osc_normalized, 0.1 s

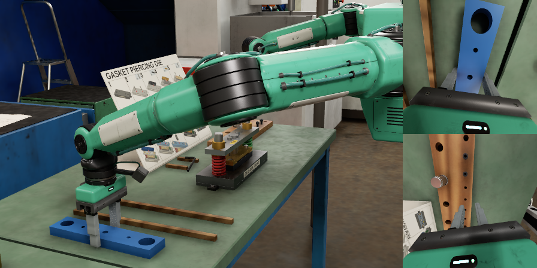R 582 -360 107, 0 0 -100, -98 -21 0, 26. L 600 505 15, 0 0 -100, 4 100 0, 58. Base. Camera -46 1349 513, 42 -87 -26, -90 -43 -3

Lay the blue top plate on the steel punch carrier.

[0.022, -0.112, -0.045, -0.002, -0.001, 0.019, 0.53, 0.000, 0.000, 0.000, 0.000, 0.000, 0.000, 0.13, 0.000, 0.000, 0.000]
